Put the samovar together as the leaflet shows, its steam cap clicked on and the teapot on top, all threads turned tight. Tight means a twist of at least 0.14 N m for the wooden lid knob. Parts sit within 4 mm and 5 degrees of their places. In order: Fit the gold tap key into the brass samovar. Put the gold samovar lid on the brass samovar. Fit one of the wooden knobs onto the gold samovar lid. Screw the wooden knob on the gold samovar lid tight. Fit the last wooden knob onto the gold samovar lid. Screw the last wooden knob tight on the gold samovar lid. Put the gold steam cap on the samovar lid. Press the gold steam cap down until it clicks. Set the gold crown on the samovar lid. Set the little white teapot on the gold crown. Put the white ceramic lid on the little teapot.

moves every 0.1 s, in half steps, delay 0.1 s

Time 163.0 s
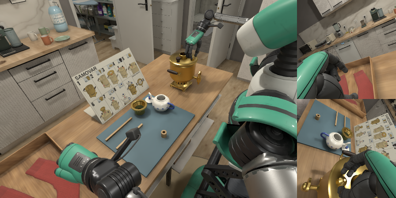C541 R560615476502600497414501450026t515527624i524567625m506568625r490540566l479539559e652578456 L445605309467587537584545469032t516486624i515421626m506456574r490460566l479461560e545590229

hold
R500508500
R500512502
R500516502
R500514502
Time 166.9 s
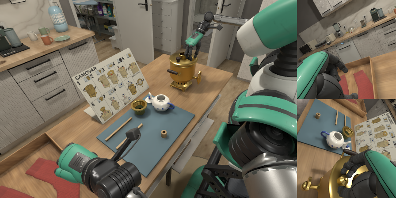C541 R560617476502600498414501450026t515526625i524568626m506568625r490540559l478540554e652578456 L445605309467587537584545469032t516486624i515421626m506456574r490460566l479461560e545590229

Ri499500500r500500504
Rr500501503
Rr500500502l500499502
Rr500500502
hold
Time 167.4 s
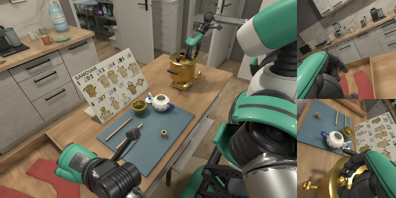C541 R560617476502600497414501450027t515526624i523568626m506568625r490540566l478539559e652578456 L445605309467587537584545469032t516486624i515421626m506456574r490460566l479461560e545590229

hold
R500480500
R498460498500502502500t500497500i500502500m500502500
R483448486498514504500t500492500i500508500m500508500
R469456471494526503500t500487500i500513500m500513500
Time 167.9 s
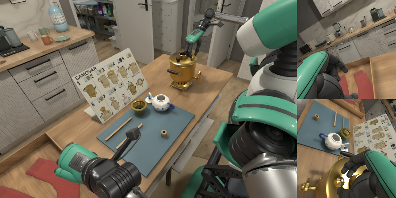C541 R559611476501600497412499453033t514523625i523571626m506571625r490540566l478539559e652577456 L445605309467587537584545469032t516486624i515421626m506456574r490460566l479461560e545590229

R452472459490534503500t501484500i500516500m500517500
R443490452490538503500t501482500i500517500m500517500
R437506449489540505500t500482500i500517500m500518500
R435514451489540505500t500482499i500515500m500517500
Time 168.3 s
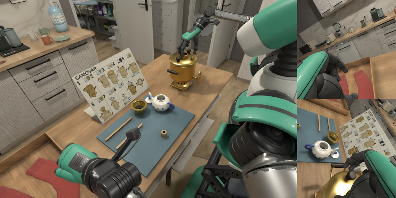C541 R547607466497600490403495477075t515502625i524592626m506592626r490540566l478539559e650577457 L445605309467587537584545469032t516486624i515421626m506456574r490460566l479461560e545590229

R437522453489538505500t500486498i500511499m500514500
R437528453489538505500i500508498e479486504
R436532455489538507500t500496499
R436534457489540507500
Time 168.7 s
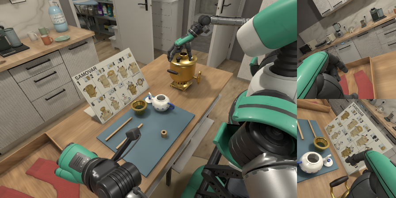C541 R534611457491598485400491504096t515488623i523603625m506606626r490540566l478539559e646575458 L445605309467587537584545469032t516486624i515421626m506456574r490460566l479461560e545590229

R436538459489540505500
R438542461489540505500
R438542463489540505500
R435542465489540507500
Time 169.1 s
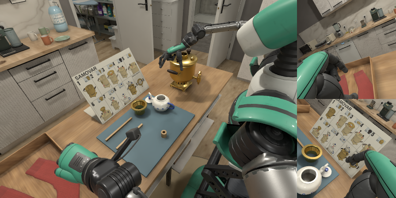C541 R521619449483597481406490531096t515488623i523603625m506606626r490540566l478539559e637572461 L445605309467587537584545469032t516486624i515421626m506456574r490460566l479461560e545590229

R435542465489540507500e431484509
R435542465489540505500e421484506
R435542465489540505500e415490503
R434540463489540505500e410500498 Le498502500
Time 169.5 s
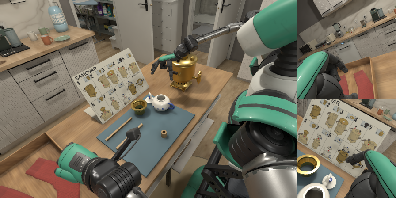C541 R508627441475595480418491556096t515488623i523603625m506606626r490540566l478539559e621570462 L445605309467587537584545469032t516486624i515421626m506456574r490460566l479461560e545590229

R434538463489540507500e406504492
R436536461489540505500
R436536459489540505500
R436534457489540505500
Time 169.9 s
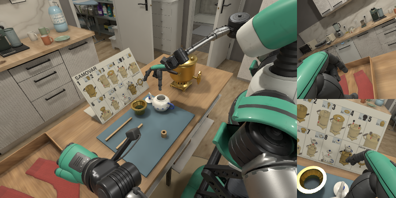C541 R494634434467592481436493577096t515488623i523603625m506606626r490540566l478539559e601572460 L445605309467587537584545469032t516486624i515421626m506456574r490460566l479461560e545591229

R436538457489540505500
R438538459489540505500e406520458
R444542460489538505500e414524455
R453544465491534505500e426524454
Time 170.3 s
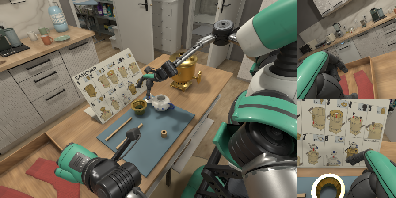C541 R481641426459590485460498592096t515488623i523603625m506606626r490540566l478539559e582578452 L445605309467587537584545469032t516486624i515421626m506456574r490460566l479461560e545590229

R472544477494524503500
R487534491496512502500
R498524500498504502500
R500510502500502502500
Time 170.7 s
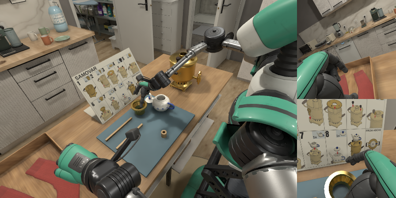C541 R477648423456589486471500596096t515488623i523603625m506606626r490540566l478539559e575582447 L445605309467587537584545469032t516486624i515421626m506456574r490460566l479461560e545590229

hold
hold
R500516500
R502530500
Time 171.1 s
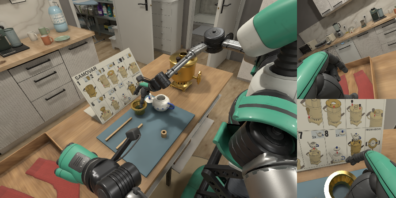C541 R477649423456589487471500596096t515488623i523603625m506606626r490540566l478539559e575583447 L445605309467587537584545469032t516486624i515421626m506456574r490460566l479461560e545590229

R502540500
R502540500
R500538500e494508495
R500530500t500503501i500498500m500498500
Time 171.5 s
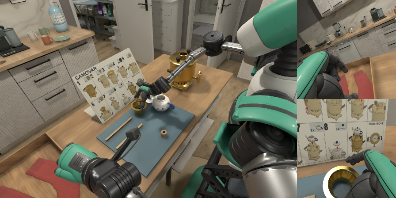C541 R478657423456589487471500596096t515488623i523603625m506606626r490540566l478539559e575587446 L445605309467587537584545469032t516486624i515421626m506456574r490460566l479461560e545590229

R500518500t500505501i500496500m500496499
Rt500504501i500497500m500496500
Rt500505501i500505499m500495500
R500504500t500502500m500494500
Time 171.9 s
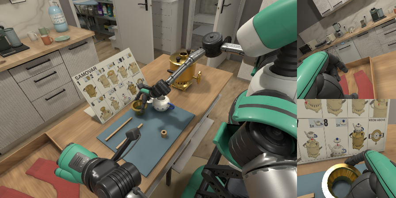C541 R478659423456589487471500596094t515491624i523598627m506601625r490540566l478539559e574588446 L445605309467587537584545469032t516486624i515421626m506456574r490460566l479461560e545590229

hold
Rm500495500
Rt500507502i501500500m500498501
Rt500514503i500497501m500496501r500500497l501501498
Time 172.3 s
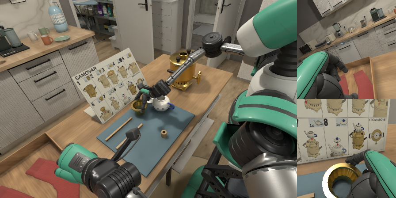C541 R478659423456589487471500596092t515492624i523602626m506597625r490540566l478539559e574588446 L445605309467587537584545469032t516486624i515421626m506456574r490460566l479461560e545590229

Rt500519503i500495502m500494501
R500490500t500515502m500491500r500500497l501501497
R500468500i500495501r500500497
R509440509r500500497l500500498
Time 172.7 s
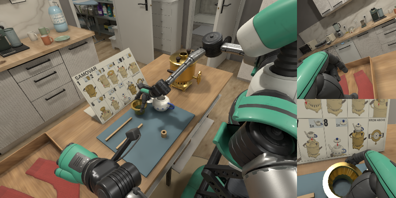C541 R478656423456589487471500596088t515496625i524600626m506599626r490540562l479540556e575587446 L445605309467587537584545469032t516486624i515421626m506456574r490460566l479461560e545590229

R526418523r500500497l500500498e535448528
R542410539e556440538
R555412550t499513502r500500497l500501498e572442542
R564418559
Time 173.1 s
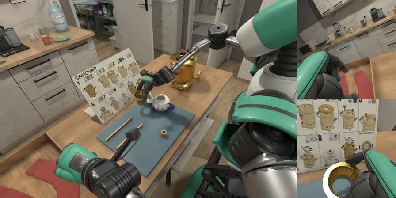C541 R485639429455589487471500596088t515496625i524600626m506599626r490540559l479540554e585577453 L445605309467587537584545469032t516486624i515421626m506456574r490460566l479461560e545590229

R566422563
R564422565r500501498l500501498
R562422565e592466524
R562420563e591470518
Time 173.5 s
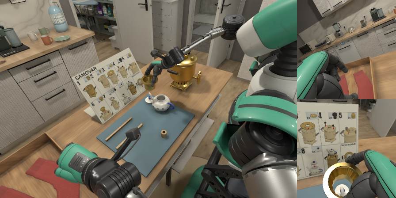C541 R498623442455588487471500596088t514496625i524600626m506599626r490541557l478542552e603571460 L445605309467587537584545469032t516486624i515421626m506456574r490460566l479461560e545590229

R562418563t501513501r499501499e588474509
R562420563
R564424563
R567428565
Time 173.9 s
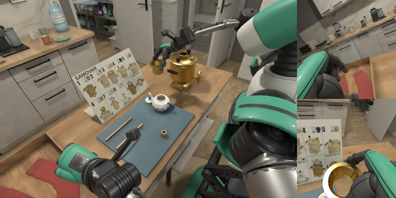C541 R510606455455588486471500596088t515496625i524600626m506599626r490542556l478542551e621568462 L445605309467587537584545469032t516486624i515421626m506456574r490460566l479461560e545590229

R571434568
R579446569
R585458571
R589472572
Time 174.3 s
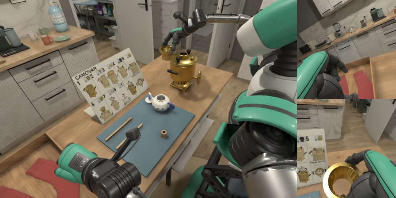C541 R526595469455588486471500596088t515496625i524600626m506599626r490542556l478542551e638571460 L445605309467587537584545469032t516486624i515421626m506456574r490460566l479461560e545590229

R591486572
R589502568
R582520563
R562532545
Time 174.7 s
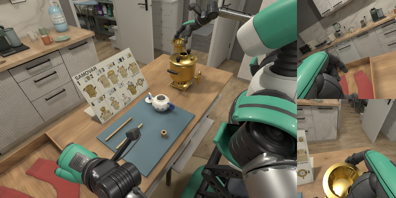C541 R544594482455588486471500596088t515496625i524600626m506599626r490542556l478542551e654578455 L445605309467587537584545469032t516486624i515421626m506456574r490460566l479461560e545590229

R533538526
R511532507500500498500
R500518500
hold
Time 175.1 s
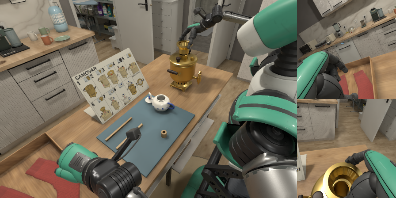C541 R548600486456589486471501596088t515496625i524600626m506599626r490542556l478542551e658580453 L445605309467587537584545469032t516486624i515421626m506456574r490460566l479461560e545590229

R500502500
hold
hold
R500506500
R498510500
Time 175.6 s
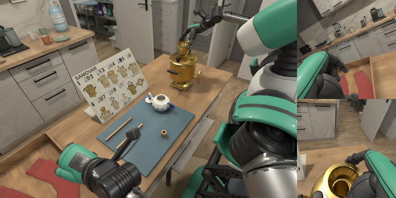C541 R548600486456589486471501596088t515496625i524600626m506599625r490542556l478542551e658580453 L445605309467587537584545469032t516486624i515421626m506456574r490460566l479461560e545590229

R498514500
R498514500
R500514500
R500512500
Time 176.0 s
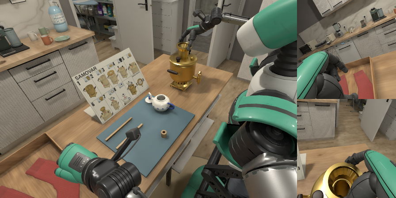C541 R548602486456589486471501596088t515496625i524600626m506599625r490542556l478542551e659581453 L445605309467587537584545469032t516486624i515421626m506456574r490460566l479461560e545590229

R502514500
R500514500
R500514500
R500514500
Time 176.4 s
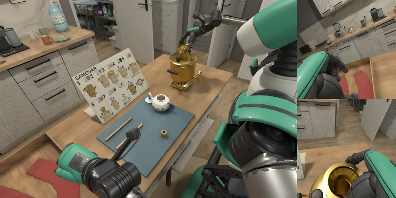C541 R548605486456589486471501596088t515496625i524600626m506599625r490542556l478542551e659581453 L445605309467587537584545469032t516486624i515421626m506456574r490460566l479461560e545590229

R502514500
R500514500
R500512498
R500512498
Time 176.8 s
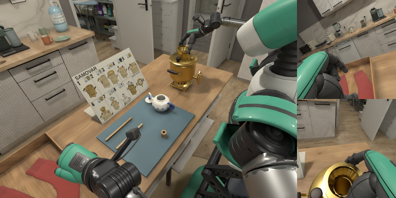C541 R548607486456589486471501596088t515496625i524600626m506599625r490542556l478542551e659581452 L445605309467587537584545469032t516486624i515421626m506456574r490460566l479461560e545590229

R500510500t501513502i499495501r500502500
hold
hold
R500502500
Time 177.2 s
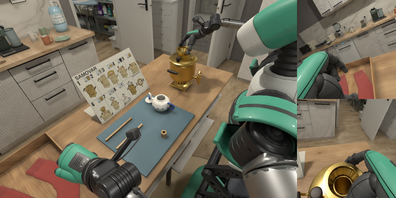C541 R548608486456589486471500596088t516496625i523599626m506598625r490543556l478542551e660581452 L445605309467587537584545469032t516486624i515421626m506456574r490460566l479461560e545590229

hold
hold
Rt499513502
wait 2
Rt499509501i500497501m500494500
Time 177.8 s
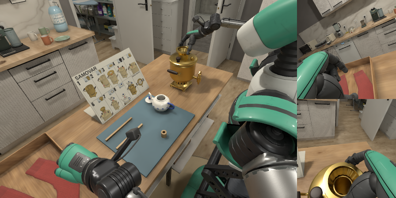C541 R548608486456589486471501596088t516496625i523600626m506598625r490543556l478542551e659581452 L445605309467587537584545469032t516486624i515421626m506456574r490460566l479461560e545590229

Rt500502500i500499500m500499500
Rt500499500i500501500m500501500
Rt500499500m500501500
Rt500498500i500502500m500502500
hold
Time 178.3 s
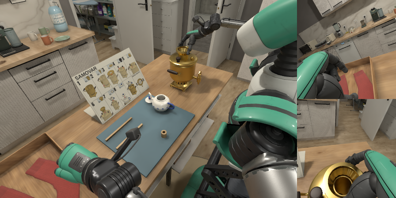C541 R548608486456589486471501596093t516493624i523602626m506600625r490543556l478542551e659581452 L445605309467587537584545469032t516486624i515421626m506456574r490460566l479461560e545590229

hold
hold
Ri500502499
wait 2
Ri500503499
Ri500504499
R500502500i500505498m500501500
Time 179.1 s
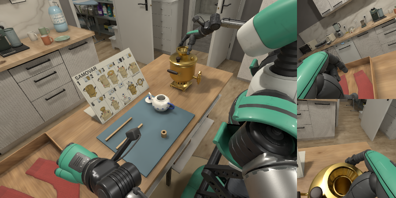C541 R548608486456589486471500596094t516492624i523601626m506601625r490543556l478542551e660581452 L445605309467587537584545469032t516486624i515421626m506456574r490460566l479461560e545590229

R500484500t500497499m500505500r500499502l500499501
R500462500t500496499r500498506l500500503
R495446493r500499504l500499504
R487446487502502498500r500497504l501497504
